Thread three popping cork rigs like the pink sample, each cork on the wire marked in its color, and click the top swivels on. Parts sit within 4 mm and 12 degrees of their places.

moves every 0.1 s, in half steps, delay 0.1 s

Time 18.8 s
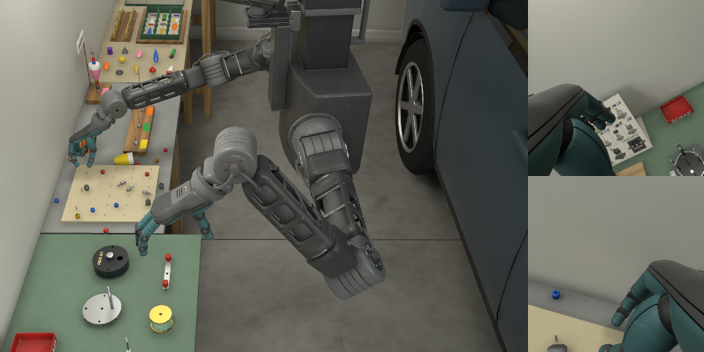C540 R367829647501592461400501500013t515527624i515566625m506544574r490540567e475771701 L470709452501600501599499516096t515512623i521394624m504394625r487393622e553727453

R499510494498464500500
R499508494498470500500
R499506496498476500500
R499506496498482500500
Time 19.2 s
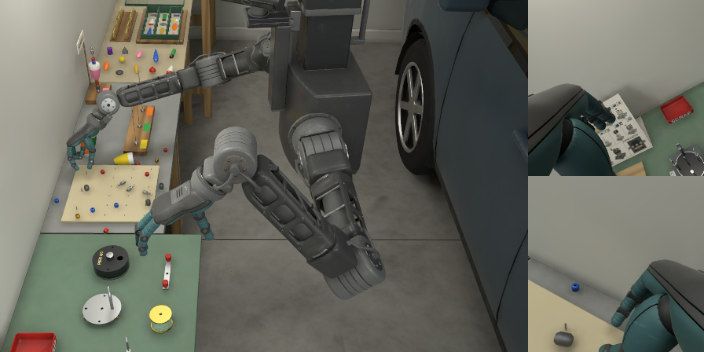C540 R367830646510591461403500477013t515527624i515566625m506544574r490540567e471770698 L470709452501600501599499516096t515512623i521394624m504394625r487393622e553727453

R500506498500488500500
hold
hold
hold
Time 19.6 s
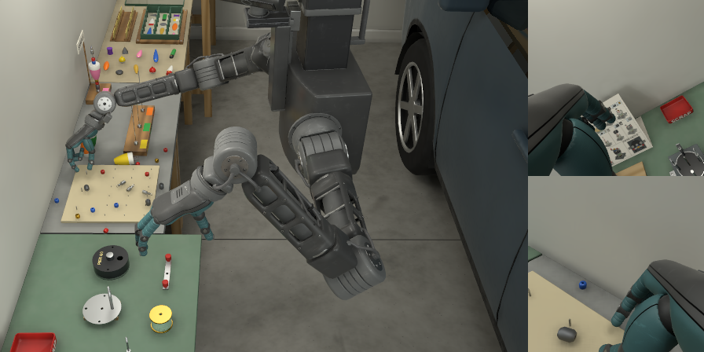C540 R367831646513591461405500470013t515527624i515566625m506544574r490540567e469770695 L470709452501600501599499516096t515512623i521394624m504394625r487393622e553727453

R504504491500504500500t500503500i501498500m500500499r500500499
R509508480500506500500t500505499i501496499m500500497r500500497
R515514469500512500500t500503500i500498500m500500499r500500499
R515516461500516502500t499499500i499500500m500500501r500500501
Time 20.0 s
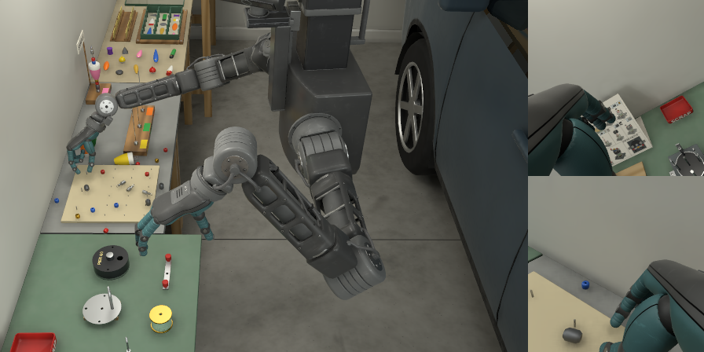C540 R368832643511591461404500473008t515531624i516564625m506544572r490540565e470771695 L470709452501600501599499516096t515512623i521394624m504394625r487393622e553727453

R519520458500516500500
R517522460500516500500t500498500
R511522472500514500500
R505520485500508500500
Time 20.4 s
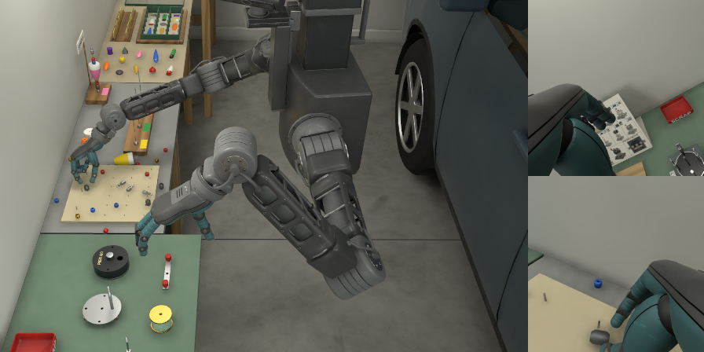C540 R372836635506591460401500485010t515529624i515565625m506543574r490540566e473773696 L470709452501600501599499516096t515512623i521394624m504394625r487393622e553727453

R501516496500504500500
R500510498
R500506500500502500500
R500502500
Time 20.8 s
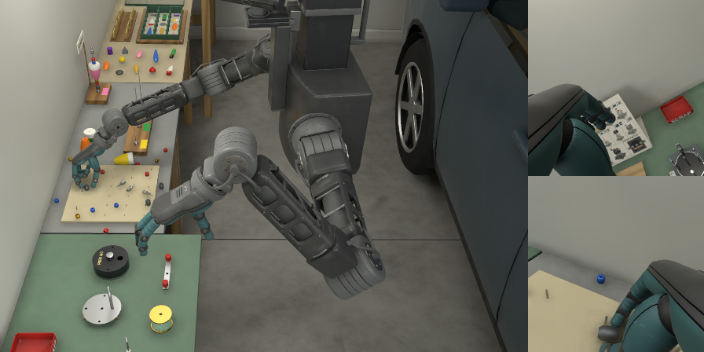C540 R372839634505591460401500487011t515529624i515565625m506543574r490540566e473775695 L470709452501600501599499516096t515512623i521394624m504394625r487393622e553727453

hold
hold
R500502500
R500504500
hold
Rt499501500
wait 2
R502502500t499505500i500496500
R502500500
Rt499505500
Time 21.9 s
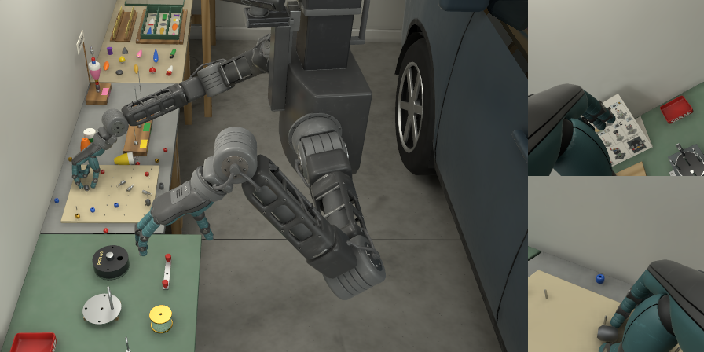C540 R372839634505591460401500488010t516529624i515564625m506543574r490540566e473775694 L470709452501600501599499516096t515512623i521394624m504394625r487393622e553727453

Rt499505500i500498500
Rt500505500i500501500
Rt500506499
Rt500503499i500499500
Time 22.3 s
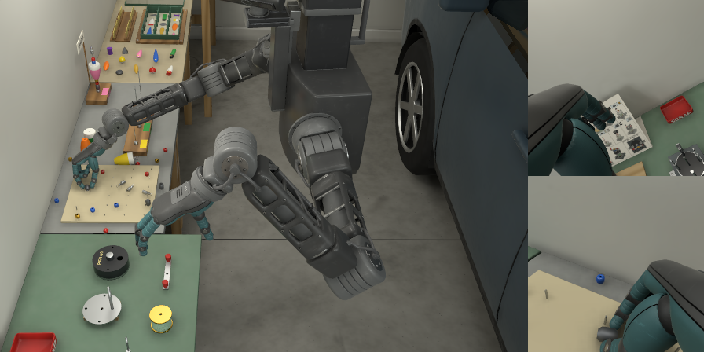C540 R372839634505591460401500488005t515533625i515562625m506544574r490540566e474775695 L470709452501600501599499516096t515512623i521394624m504394625r487393622e553727453

Rt500505499i501494499m500500499r500500498
Rt500506498i501492498m500500497r500500497
R498494502t500509497i501490497r500500497
R499486506500500502500i501492497m500500497r500500497
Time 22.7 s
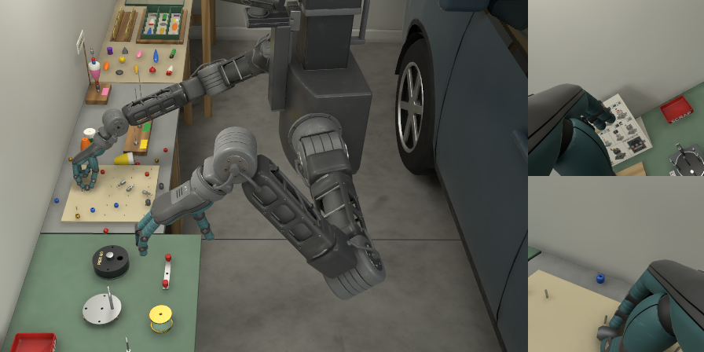C540 R372839634505591460401500488003t516534625i516561625m506544573r490540565e474775695 L470709452501600501599499516096t515512623i521394624m504394625r487393622e553727453

R503470514505500505500t500506498i501495498m500500497r500500497e503482526
R510460523513498506500m500500497r500500497e509476539
R523450536522496510500m500500497
R537448546531496515500i501493499m500500497r500501498
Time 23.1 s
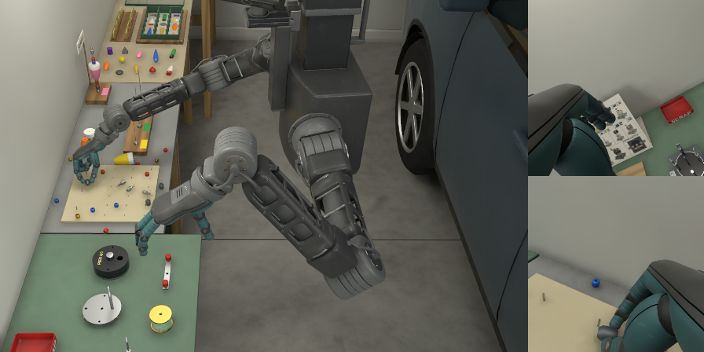C540 R373834637503593464401498488003t515535624i516561625m507544569r490540561e474772699 L470709452500600501599499516096t515512623i521394624m504394625r487393622e553727453

R548452552534496516500t500507498i501492498m500500497
R553458553535496516500t500508498i501491498m500500497r500501498
R553462555535496516500t500510497i501490496r500501498
R555464555534496518500t501511496i502489496m500501498r500501498
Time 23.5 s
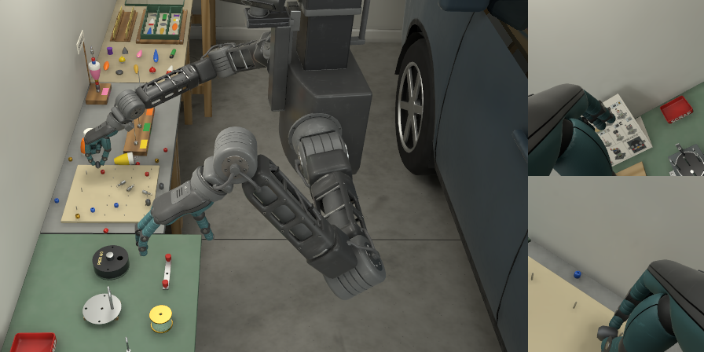C540 R381824648492599486402490484003t515535624i516561625m507544565r490541559e482766712 L470709452500600501599499516096t515512623i521394624m504394625r487393622e553727453

R557466556534496516500t501513496i502488496
R557468556535496516500r500501499
R557470556535496516500m500500499
R557470555535496516500t501512496
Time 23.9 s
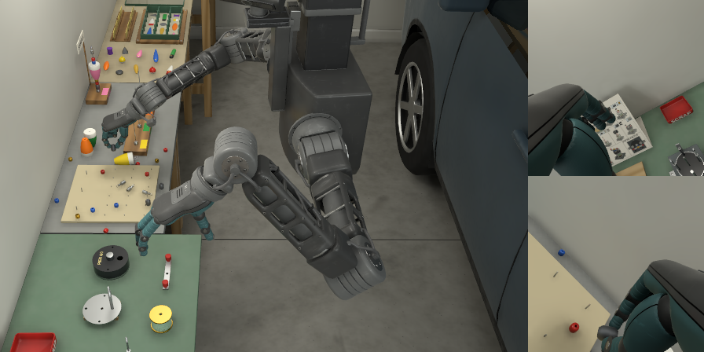C540 R392817661479597511404482478002t515536624i516560625m507545563r490543557e491758723 L470709452500600501599499516096t515512623i521394624m504394625r487393622e553727453

R559470556535496516500
R557470556535496516500
R556472559535496516500
R552470560535496516500t501510497i502488496
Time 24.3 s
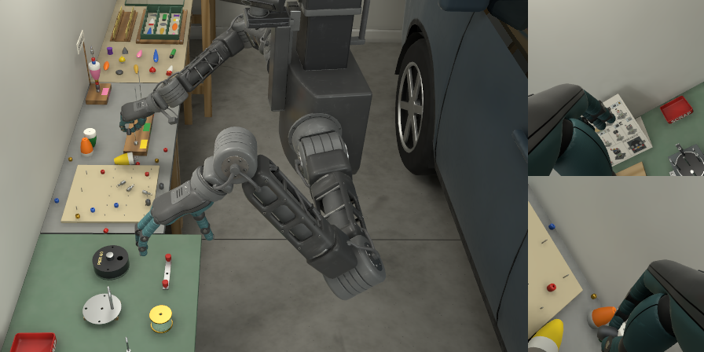C540 R404810673467588534408477470002t515536624i516561625m507545563r490543556e500747731 L470709452500600501599499516096t515512623i521394624m504394625r487393622e553727453

R546466561535498516500t501511497i502487496
R538464562534498516500t501510497i502488496
R522458565534496516500t500509497i501490497
R506456566536496518500t500506498i501495498
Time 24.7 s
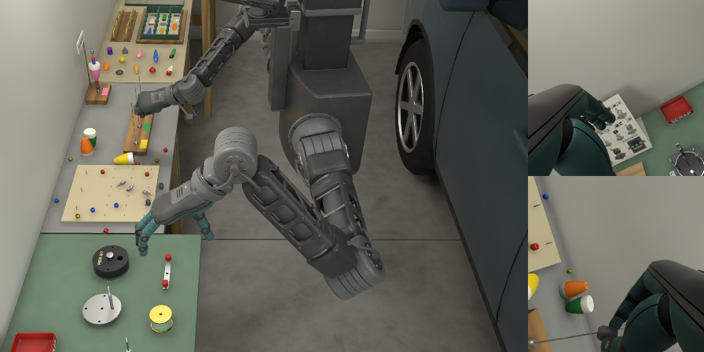C540 R413803687456573553411475462003t516535624i516560625m507545563r490543556e506732736 L470709452500600501599499516096t515512623i521394624m504394625r487393622e553727453

R488456565536496518500t500505499m500500501r500499501
R475458562534496516500m500500502
R471468554529498513500m500499503r500499502
R475480543522498510500
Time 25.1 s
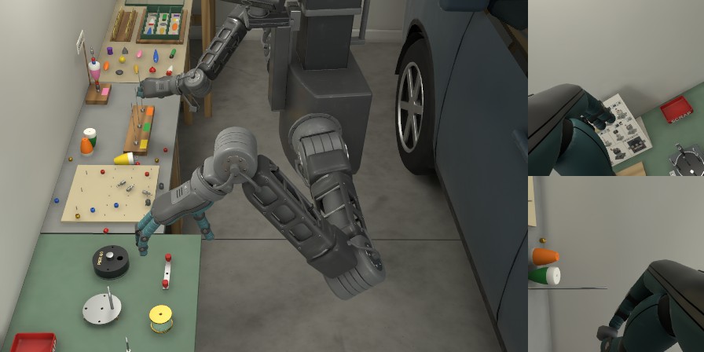C540 R412793701446552567416474452004t515534625i516560625m507545564r490542557e509722737 L470709452500600501599499516096t515512623i521394624m504394625r487393622e553727453

R483492528516498507500
R489498518509500504500
R494500511
R499500504
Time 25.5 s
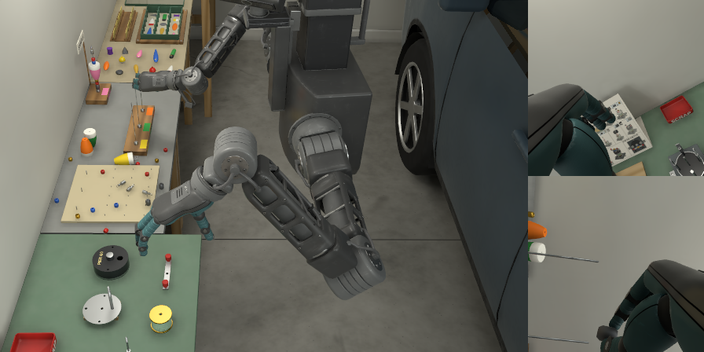C540 R407789708443540572418476449003t515534625i516560625m507544566r490542558e509722737 L470709452501600501599499516096t515512623i521394624m504394625r487393622e553727453

hold
hold
R495500505502500498500
R490500512505500495500
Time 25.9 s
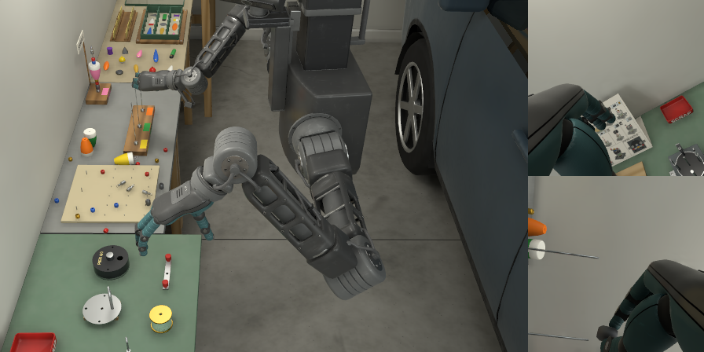C540 R407790708443540572418476449003t515534625i516560625m507544566r490542558e509722737 L470709452501600501599499516096t515512623i521394624m504394625r487393622e553727453

R481502520506500491500
R480506524508500488500
R485506517506500489500
R493508507
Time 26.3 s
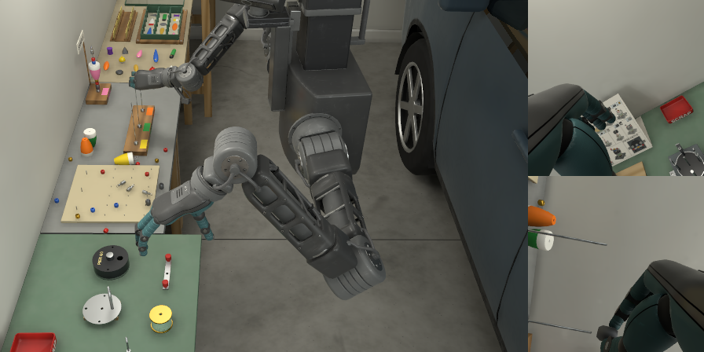C540 R404790713446540574416484448003t515534625i516560625m507544566r490542558e509722737 L470709452501600501599499516096t515512623i521394624m504394625r487393622e553727453

R496508503502500498500
R500510500
R500508500
R500508500
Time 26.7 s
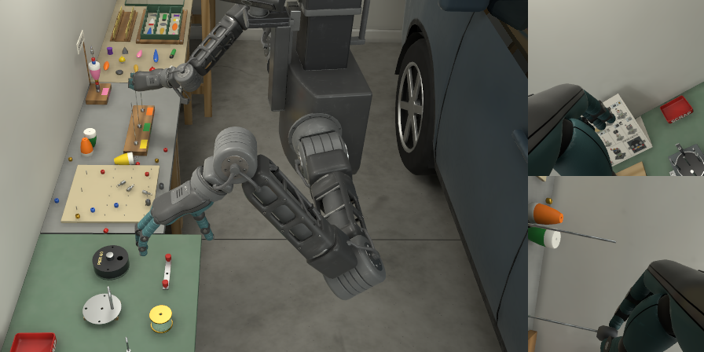C540 R403792713447540575416486448003t515534625i516560625m507544566r490542558e509724737 L470709452501600501599499516096t515512623i521394624m504394625r487393622e553727453

hold
hold
hold
R500512500
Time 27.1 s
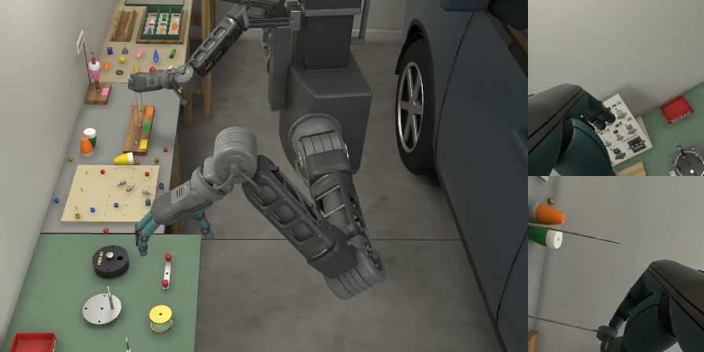C540 R403793713447540575416486448003t515534625i516560625m507544566r490542558e508725737 L470709452501600501599499516096t515512623i521394624m504394625r487393622e553727453

R500530500
R502558500
R502582500
R500596500
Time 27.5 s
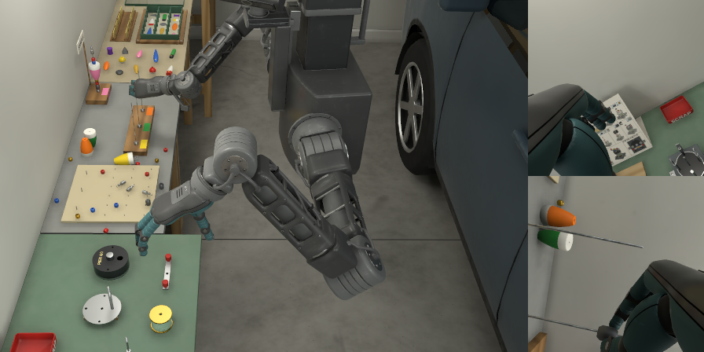C540 R403801713447540575416486448003t515534625i516560625m507544566r490542558e507729736 L470709452501600501599499516096t515512623i521394624m504394625r487393622e553727453

R500596500
R502596500
R502592500
R500576500e492552481
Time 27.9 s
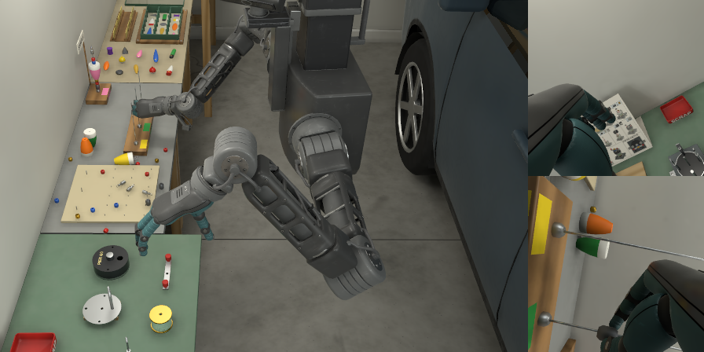C540 R403821713447540575416486448003t515534625i516560625m507544566r490542558e506745734 L470709452501600501599499516096t515512623i521394624m504394625r487393622e553727453

R500556500
R500532502t501507498
R502520500i500495499
R500508500
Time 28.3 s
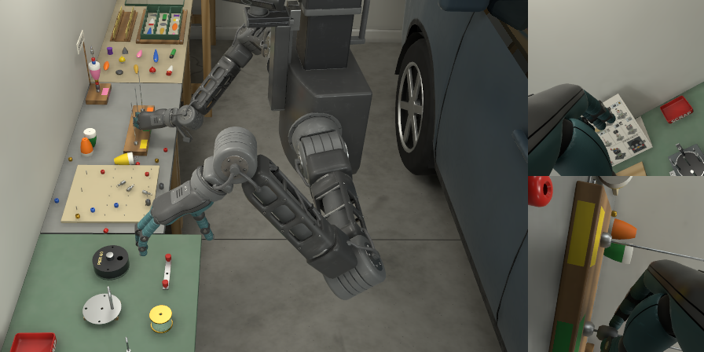C540 R403832713447540575416486448003t516535625i516561625m507544566r490542558e505754730 L470709452501600501599499516096t515512623i521394624m504394625r487393622e554727453

Rt500505498
hold
hold
Rt500503499i501497499
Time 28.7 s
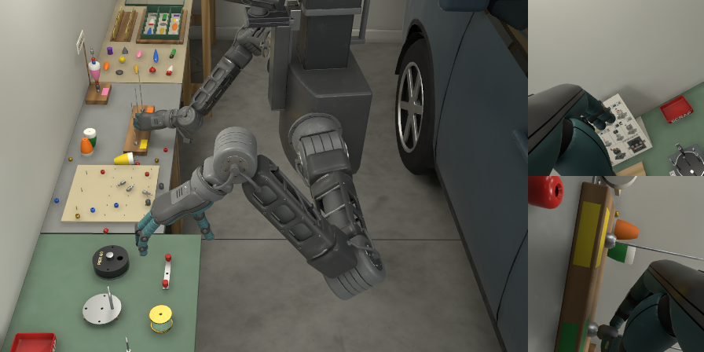C540 R403833713447540575416486448003t516535624i515561625m507544566r490542558e505755730 L470709452501600501599499516096t515512623i521394624m504394625r487393622e554727453

Rt500501500i500501500
Rt500498500i500503500
Rt500496500i499504500
Rt500495500i499504500
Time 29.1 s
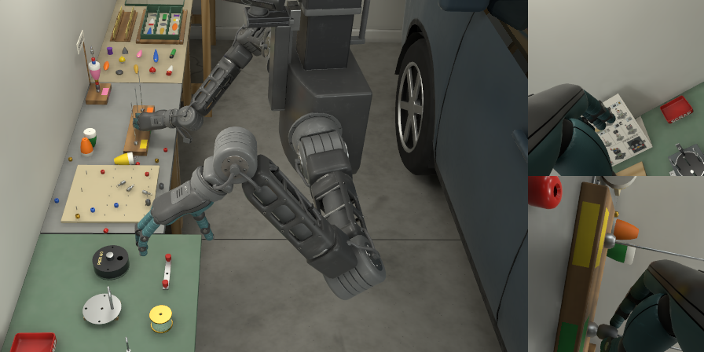C540 R403832713447540575416486448005t516534624i515564625m507544566r490542558e505755730 L470709452501600501599499516096t515512623i521394624m504394625r487393622e554727453

Rt500495500m500500501r500500501
Rt500496500i500501500m500499503r500499504
Ri500499500m500498504r500499505
Rt499499500i500499500m500498504r500499505
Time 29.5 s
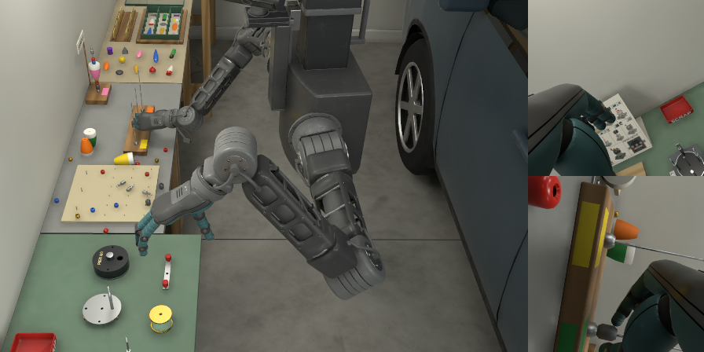C540 R403832713447540575416486448012t516528624i515567625m507543568r490541561e505755730 L470709452501600501599499516096t515512623i521394624m504394625r487393622e554727453

Rm500500502r500499504
Rm500500502
Rm500500502
hold
R502500498t500503499i500496499m499502502
R505500495m499502500r500501498
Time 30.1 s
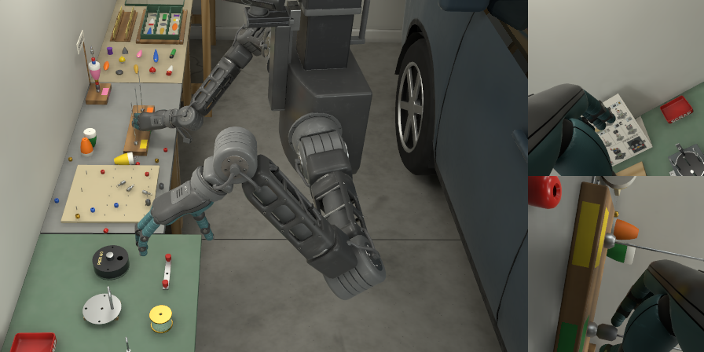C540 R403832713447540575416486448012t515528624i515566625m507542572r490540566e505755730 L470709452501600501599499516096t515512623i521394624m504394625r487393622e554727453

R512498488498500500500t500502500i500498500m500502502r500501500
R521494482494504499500t500501500i500499500m500500499r500500499
R527492481486510501500t500501500i500499500m500500498r500500498
R527490483478516502500t500498501i500502501m500500501r500499501
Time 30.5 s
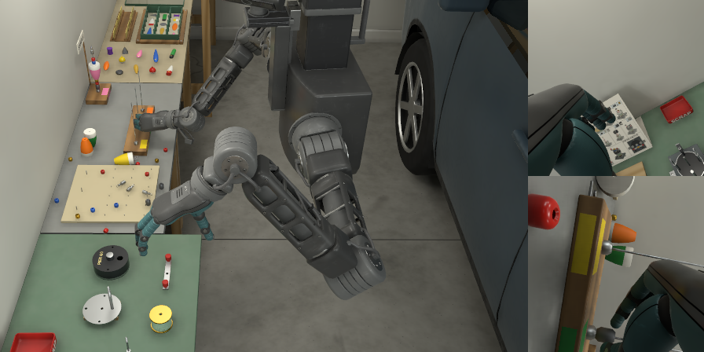C540 R406832711448541574415485449009t515530624i515564625m506544573r490541565e505754730 L470709452501600501599499516096t515512623i521394624m504394625r487393622e554727453

R528492489472520501500
R527492493470522502500i500502500r500500502
R528492495468524502500
R528492497468524502500
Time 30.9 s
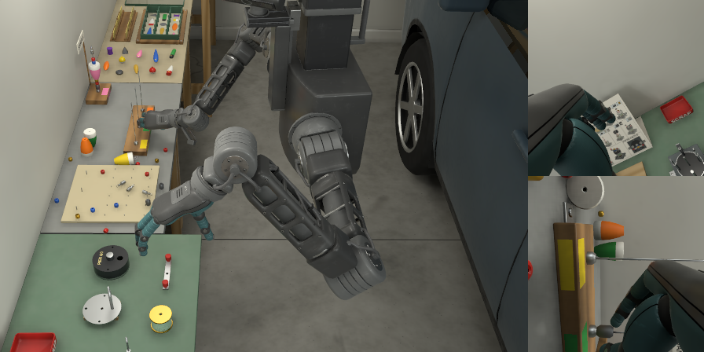C540 R412831708457555572410476464011t515528625i515565626m507543574r490540566e506752731 L470709452501600501599499516096t515512623i521394624m504394625r487393622e554727453

R528492499470522502500
R529494501470522502500
R529494501470524502500
R529494501470524502500
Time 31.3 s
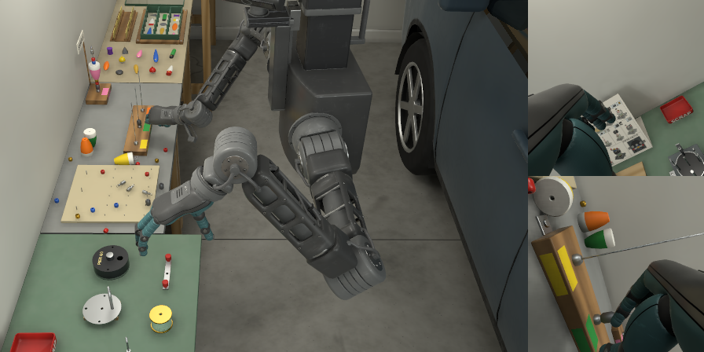C540 R418830707467570563406469485011t515528625i515565625m507544574r490540566e507747733 L470709452501600501599499516096t515512623i521394624m504394625r487393622e554727453

R528494499470522504500
R528492499470522504500
R528494497468522502500
R528494497468522502500
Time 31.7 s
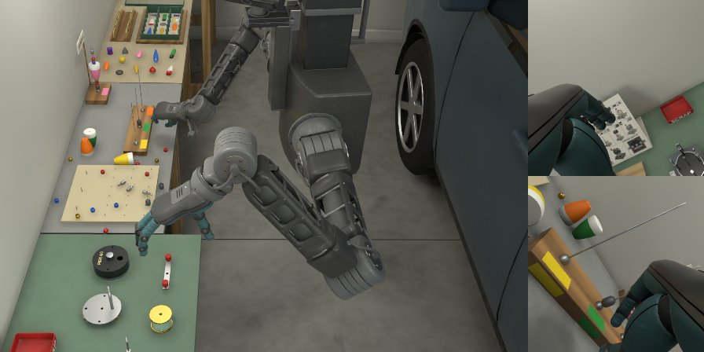C540 R425829707475582551406467508011t515528625i515565625m507544574r490540566e508742735 L470709452501600501599499516096t515512623i521394624m504394625r487393622e554727453

R528496495470522502500
R527496491470522502500
R524496485470522502500
R521496482470524502500
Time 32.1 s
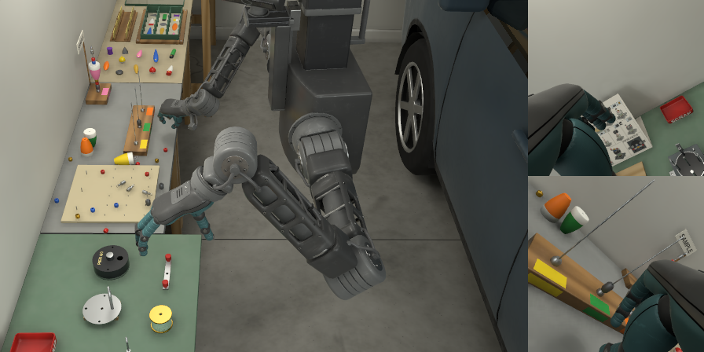C540 R431828705481592535410470530011t515528625i515565625m507544574r490540566e508735736 L470709452501600501599499516096t515512623i521394624m504394625r487393622e554727453

R517498481468524502500
R514500479468522502500
R512500477470522502500
R510502476470522502500
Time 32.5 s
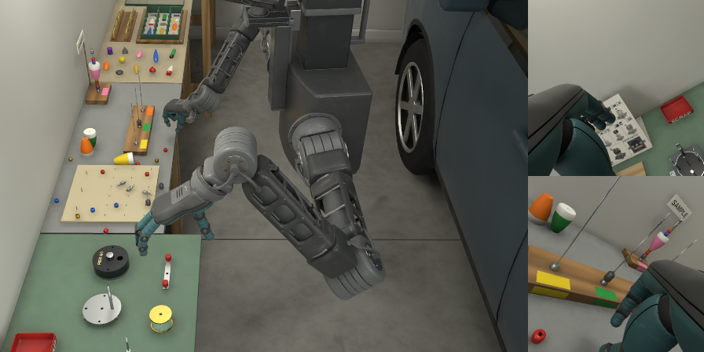C540 R435828700484597516417478551011t515528625i515565625m507544574r490540566e508731736 L470709452501600501599499516096t515512623i521394624m504394625r487393622e554727453

R504508477468522502500
R498514478468522502500
R495518483472520501500
R496518489478516502500
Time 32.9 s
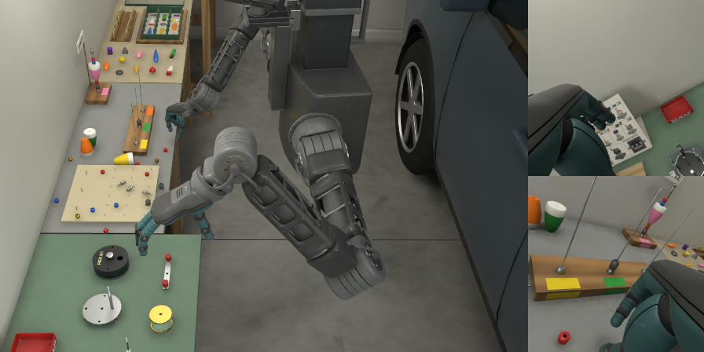C540 R436830695484599496426491567011t515528625i515565625m507544574r490540566e508730736 L470709452501600501599499516096t515512623i521394624m504394625r487393622e554727453

R495516495484512501500
R495516495490506500500
R495514495
R497508496498502500500
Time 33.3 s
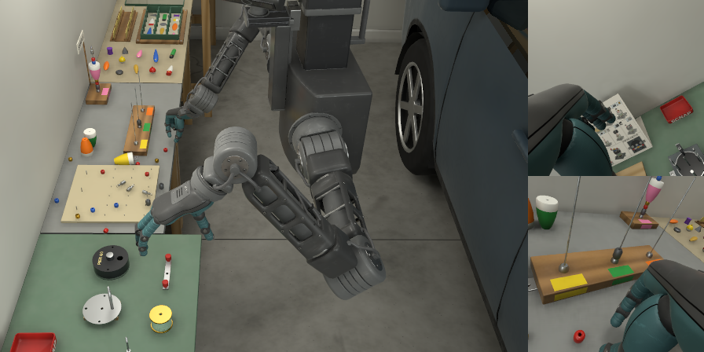C540 R435833692482597485433499574011t515528625i515565625m507544574r490540566e508733736 L470709452501600501599499516096t515512623i521394624m504394625r487393622e554727453

R500502500
hold
hold
R495504495
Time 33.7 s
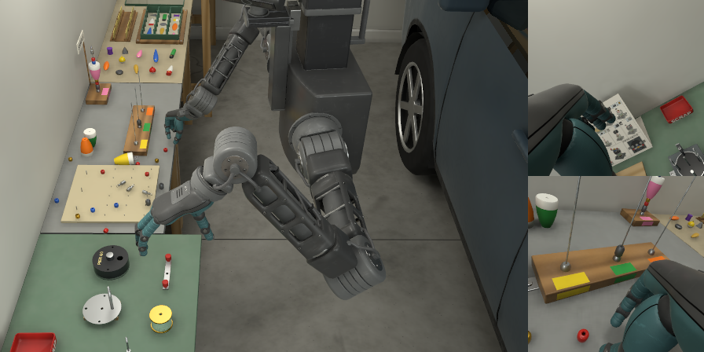C540 R434834692482597484433500575011t515528625i515565625m507544574r490540566e508734736 L470709452501600501599499516096t515512623i521394624m504394625r487393622e554727453

R486510488
R476518480
R471524477
R478526482
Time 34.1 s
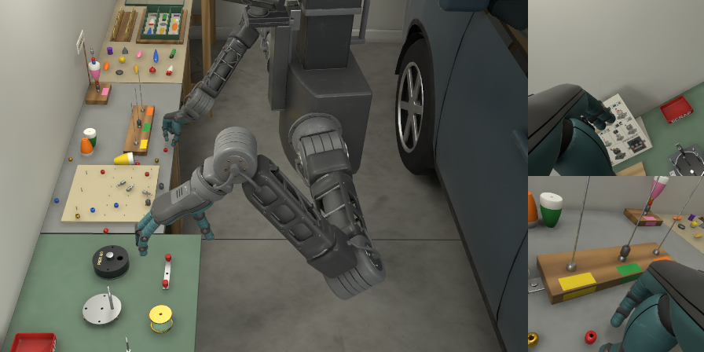C540 R432836690482597484433500574011t515528625i515565625m507544574r490540566e508740735 L470709452501600501599499516096t515512623i521394624m504394625r487393622e554727453

R490522492
R498516498
R500510500500498500500
hold
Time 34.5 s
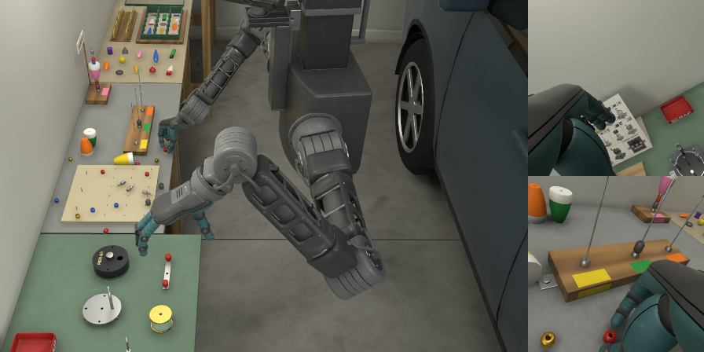C540 R429841687482597484433500575011t515528625i515565625m507544574r490540566e507747733 L470709452501600501599499516096t515512623i521394624m504394625r487393622e554727453

hold
hold
Rt500506500i500496500
R500502500
Rt500506500i500496500
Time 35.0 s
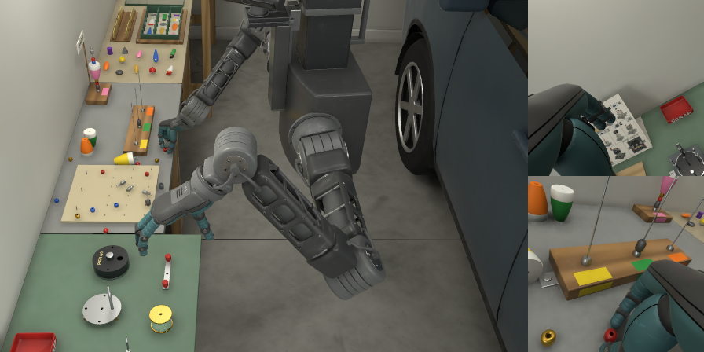C540 R429841687482597484433500574008t515531625i515564625m507544574r490540566e508747733 L470709452501600501599499516096t515512623i521394624m504394625r487393622e554727453

Rt500506500i500496500
Ri500496500
Rt500502499i500499500
Rt500504498i500496499m500500499r500500499
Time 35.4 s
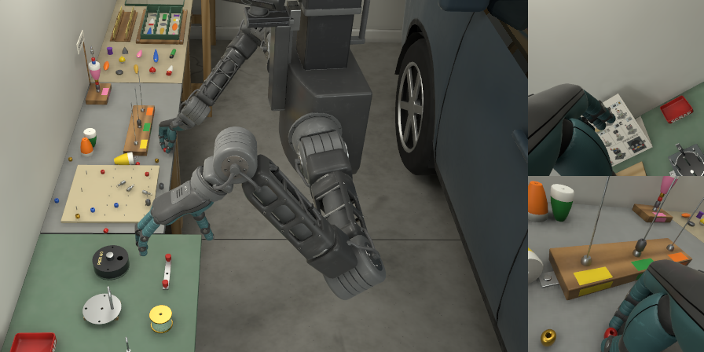C540 R429842687482597484433500574002t515535625i515561626m507544574r490540566e508748733 L470709452501600501599499516096t515512623i521394624m504394625r487393622e554727453

Rm500500497r500500497
Rt500506499i501494499
Rt500505499m500500497r500500497
hold
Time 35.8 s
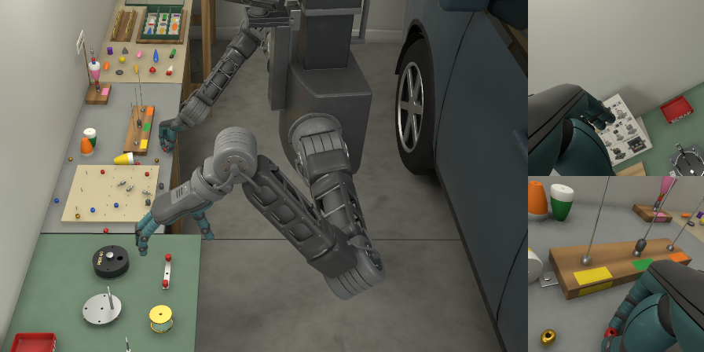C540 R429842687482597484433500574001t515536625i515560626m507544571r490540563e508748733 L470709452501600501599499516096t515512623i521394624m504394625r487393622e554727453

hold
R498494502
R495486505
R492472510
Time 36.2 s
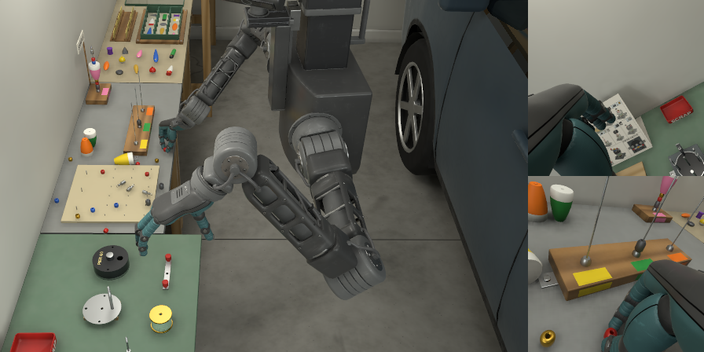C540 R429841688482597484433500574001t515536625i516560626m507544570r490540562e508747733 L470709452501600501599499516096t515512623i521394624m504394625r487393622e554727453

R487458519
R483438532500504500500
R478424545500508500500
R475420551500510500500
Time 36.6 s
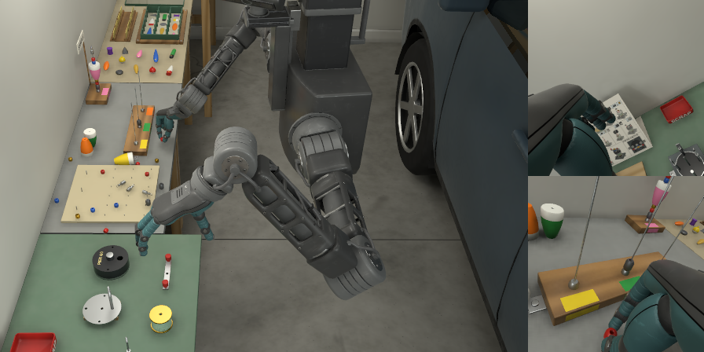C540 R426831693482597484434500575001t515536625i516560626m507544570r490540562e507739735 L470709452501600501599499516096t515512623i521394624m504394625r487393622e554727453

R474422556500510500500
R474424558500510500500
R472424558500508500500
R470422556500510500500e512442498
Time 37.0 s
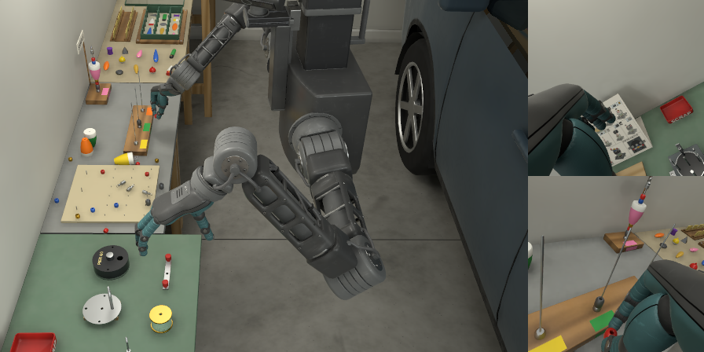C540 R420815704481597486440500580001t515536625i516560626m507544570r490540562e508723737 L470709452500600501599499516096t515512623i521394624m504394625r487393622e554727453

R469420554500510500500e516452497
R471418550502510500500
R468420545502508500500
R465436529500506500500
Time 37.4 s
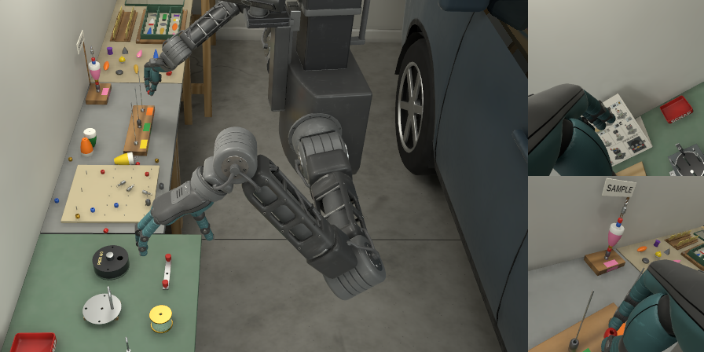C540 R414798715480597488445499584001t515536625i516560626m507544570r490540562e511712736 L470709452501600501599499516096t515512623i521394624m504394625r487393622e553727453

R466456512
R473478499
R481492495
R489498496
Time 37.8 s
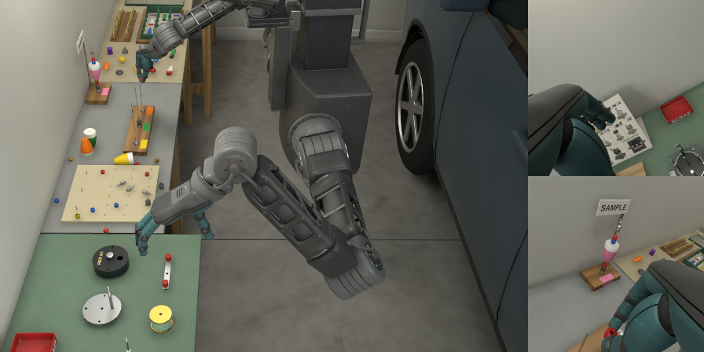C540 R408790717480597487447500585001t515536625i516560626m507544570r490540562e511712736 L470709452501600501599499516096t515512623i521394624m504394625r487393622e553727453

hold
hold
hold
hold
Re505516503
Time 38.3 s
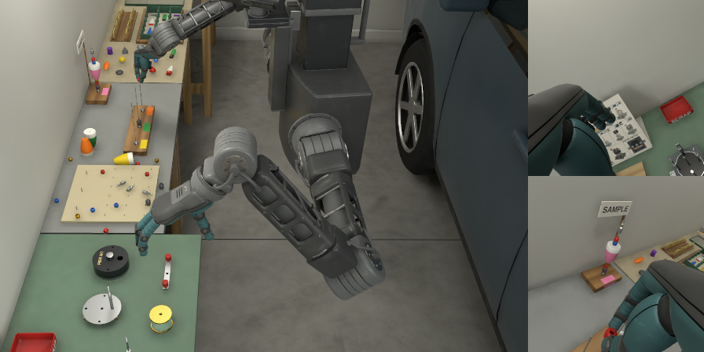C540 R407789717480597488447500585001t515536625i516560626m507544570r490540562e510714736 L470709452501600501599499516096t515512623i521394624m504394625r487393622e553727453

hold
Re505522503
R500502500
Re505518503
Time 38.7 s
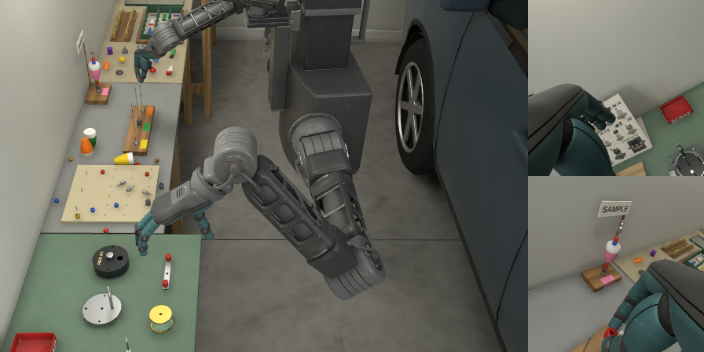C540 R407789717480597488447500585001t515536625i516560626m507544570r490540562e511717737 L470709452500600501599499516096t515512623i521394624m504394625r487393622e554727453

hold
Re503518504
hold
hold
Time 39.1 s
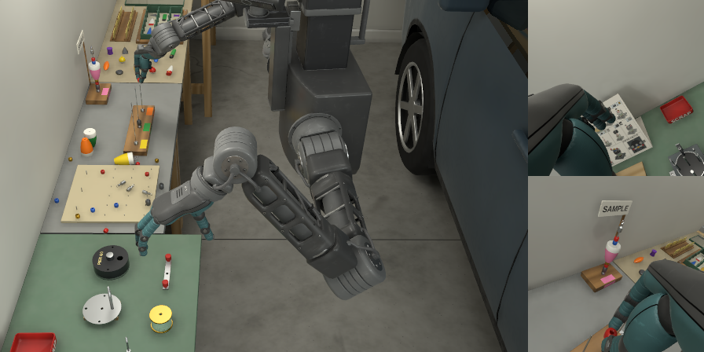C540 R407790717480597487447500585001t515536625i516560626m507544570r490540562e511720737 L470709452501600501599499516096t515512623i521394624m504394625r487393622e553727453

Re500510502
hold
hold
hold
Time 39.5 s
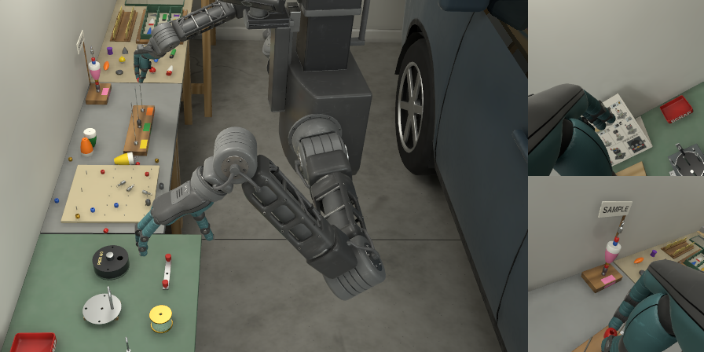C540 R407789717480597488447500585001t515536625i516560626m507544570r490540562e512722737 L470709452501600501599499516096t515512623i521394624m504394625r487393622e553728453

R500500500
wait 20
R495500497
R490500490
R487506482
